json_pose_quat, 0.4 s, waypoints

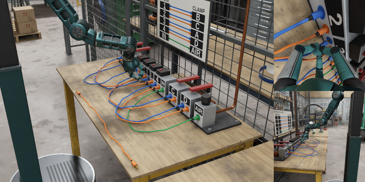R 545 -154 878, 51 -4 -86, 53 -77 35, 5, tips 0 -9 151, -10 -6 134, -11 6 151. Base. Camera -164 -1637 1605, 37 82 -44, 91 -42 -2
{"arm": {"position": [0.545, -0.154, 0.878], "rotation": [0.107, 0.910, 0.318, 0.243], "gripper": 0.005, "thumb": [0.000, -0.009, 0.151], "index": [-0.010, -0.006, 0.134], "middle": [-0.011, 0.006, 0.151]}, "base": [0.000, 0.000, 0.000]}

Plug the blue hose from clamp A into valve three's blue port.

{"arm": {"position": [0.567, -0.155, 0.881], "rotation": [0.108, 0.910, 0.318, 0.244], "gripper": 0.001, "thumb": [0.000, 0.008, 0.142], "index": [-0.009, -0.005, 0.133], "middle": [0.006, -0.003, 0.140]}}
